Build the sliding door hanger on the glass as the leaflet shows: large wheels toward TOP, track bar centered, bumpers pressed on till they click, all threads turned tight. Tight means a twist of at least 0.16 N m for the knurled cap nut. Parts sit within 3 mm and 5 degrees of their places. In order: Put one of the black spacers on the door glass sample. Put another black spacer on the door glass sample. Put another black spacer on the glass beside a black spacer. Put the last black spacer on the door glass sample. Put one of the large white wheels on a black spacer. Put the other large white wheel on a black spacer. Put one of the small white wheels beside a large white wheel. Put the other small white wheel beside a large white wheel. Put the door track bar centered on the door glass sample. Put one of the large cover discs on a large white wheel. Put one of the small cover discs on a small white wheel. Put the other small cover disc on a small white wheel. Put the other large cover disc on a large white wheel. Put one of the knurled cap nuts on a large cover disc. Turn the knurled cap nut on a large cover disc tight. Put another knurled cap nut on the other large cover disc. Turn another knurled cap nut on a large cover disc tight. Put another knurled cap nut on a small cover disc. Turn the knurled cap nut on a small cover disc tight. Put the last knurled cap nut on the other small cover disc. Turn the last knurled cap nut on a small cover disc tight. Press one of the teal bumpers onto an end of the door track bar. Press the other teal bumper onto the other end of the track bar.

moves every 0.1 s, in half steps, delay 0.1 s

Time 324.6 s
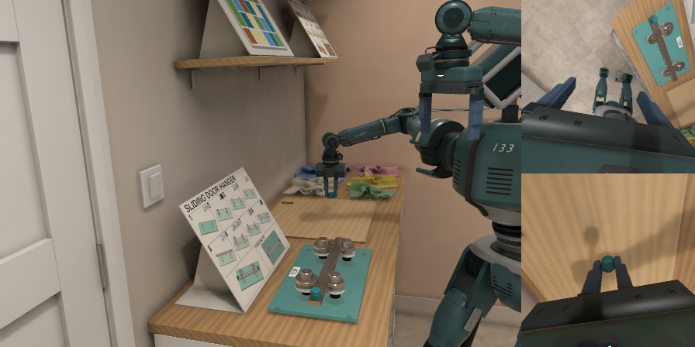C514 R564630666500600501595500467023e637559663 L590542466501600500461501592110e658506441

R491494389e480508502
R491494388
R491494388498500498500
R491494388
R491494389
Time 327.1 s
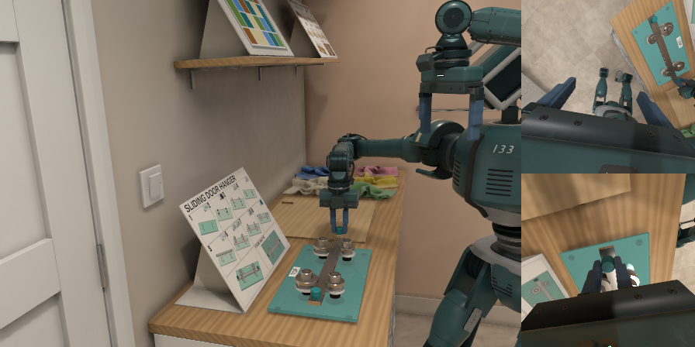C514 R554631571500600500595500467023e577578642 L590542466501600500461501592110e658507441

R500516500
R500516500
R500518500
R500520500500500498500
R500518500
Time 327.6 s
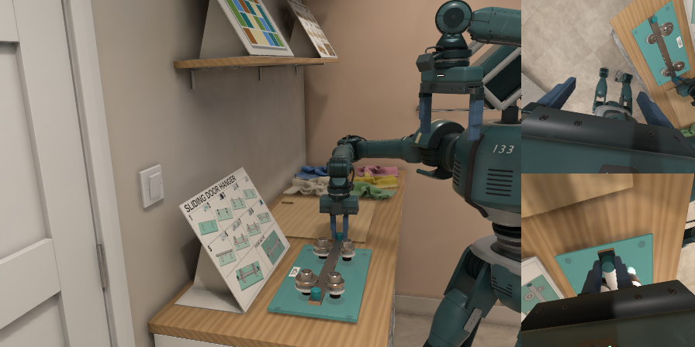C514 R554634571500600500595500468023e577579642 L591542466501600500461501592110e658507441

R500524500
hold
hold
R500510502
R500500502
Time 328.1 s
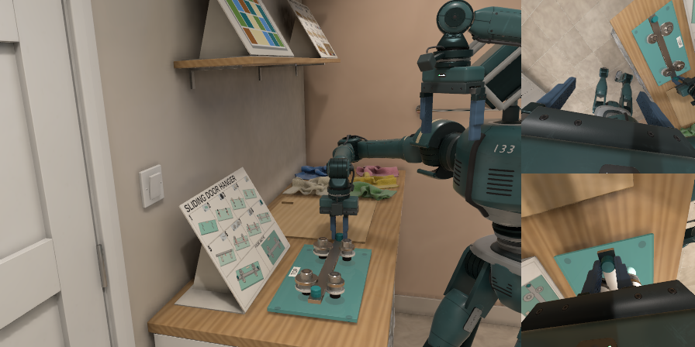C514 R554635571500600500595500468023e577579642 L591542466501600500461500592110e658506441

R500494502
R500490502
hold
R500492500
hold
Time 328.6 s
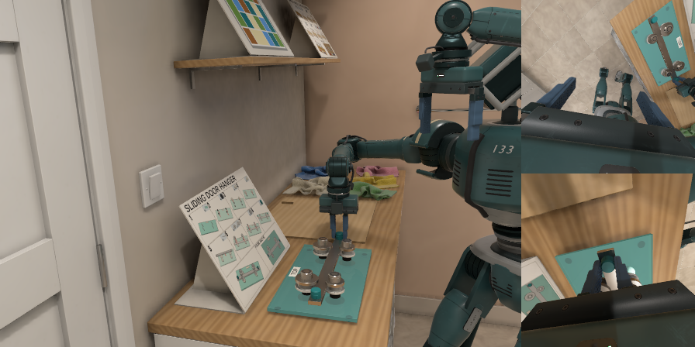C514 R554634571501600501595500468023e577579642 L590542466501600500461501592110e658507441

hold
R500502500
R500508500498500500511
hold
R500502500
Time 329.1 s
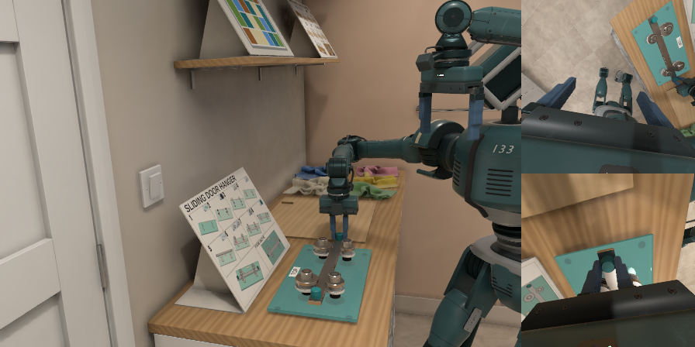C514 R554635571500600500595500468028e577579642 L590542466501600500461501592110e658506442

hold
R500500500
R500486500
R500470500
R499446496
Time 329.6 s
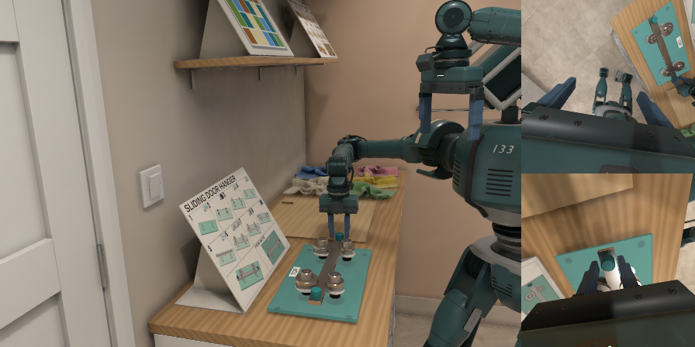C514 R554632571501600500595499468034e577578642 L590542466501600500461501592110e658507441

R496430489
R490424471
R483428459502500500500
R479432447
R477434441
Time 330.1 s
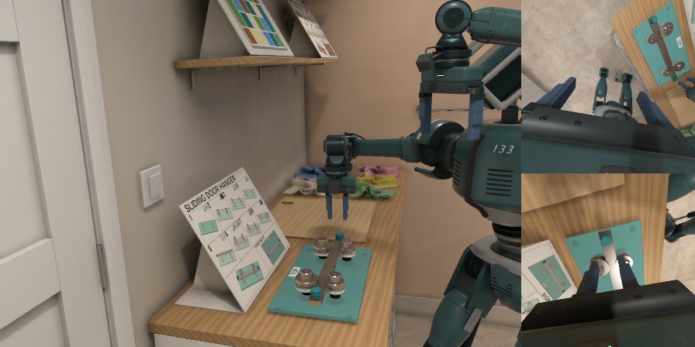C514 R551615564501600500595500467034e571576636 L590542466501600500461501592110e658507441

R479438441e459470439
R480442445e468456445 Le502496498
R484456461e479456459
R488472474e488466474
R495486487e495480487
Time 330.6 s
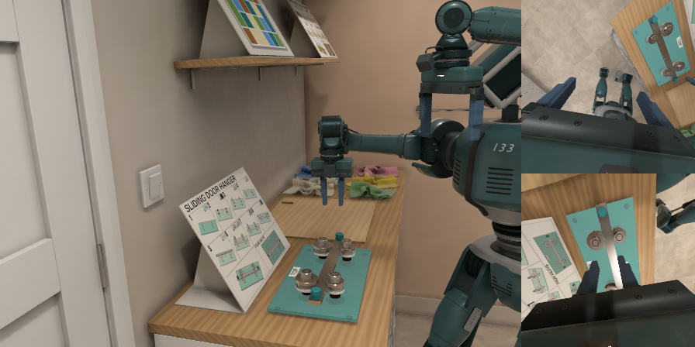C514 R545600551501600500595499467034e561568621 L590542466501600500461501592110e658506441

Re499494496
hold
hold
hold
hold
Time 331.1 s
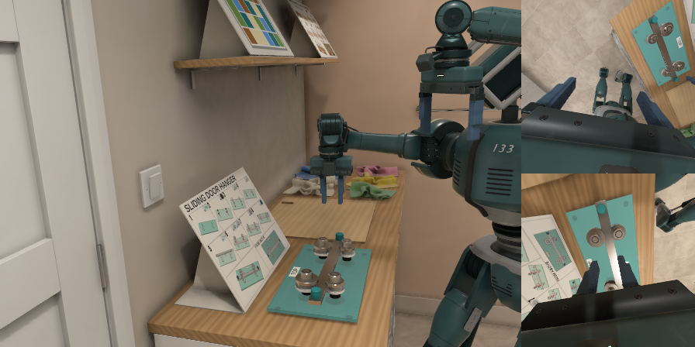C514 R545599550501600500595500467034e561565620 L590542466501600500461501592110e658506441

hold
hold
hold
hold
hold
